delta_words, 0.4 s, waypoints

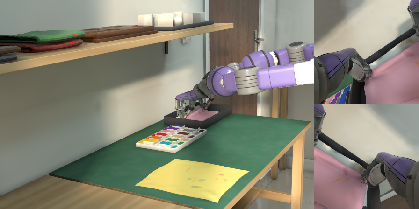R 194 508 2093, -21 97 13, -83 -24 50, 0, tips 17 32 124, 23 44 124, 6 43 123, -10 43 56. L 93 508 1928, -21 97 13, 83 25 -51, 0, tips 16 -38 123, 24 -47 125, 6 -46 124, -10 -43 56. Base. Camera 544, -1 23 97, 100 3 0

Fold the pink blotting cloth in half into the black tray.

R right 4 up 11 near 2 tipaway 0t505542477i493483491m497484488r500500500 L right 4 up 10 near 2 tipaway 0t506460477i491520489m497519487r500501501 B500500500
